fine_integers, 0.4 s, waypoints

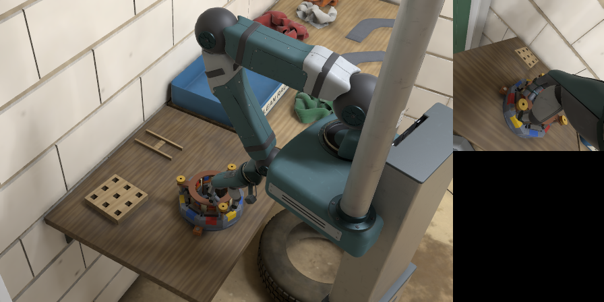R 331 94 115, 0 0 -100, 96 27 0, 36, tips 15 21 124, 24 72 125, 7 72 125. Base. Camera -300 812 1214, 48 -55 -68, -72 -70 5
33093,9425,11489,-18895,-25049,33,3570,1493,2134,12428,2368,7194,12549,663,7213,12478,0,0,0

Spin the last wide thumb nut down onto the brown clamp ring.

33070,9407,10759,-18655,-24943,622,3619,1461,2119,12462,2364,7190,12551,666,7208,12482,0,0,0
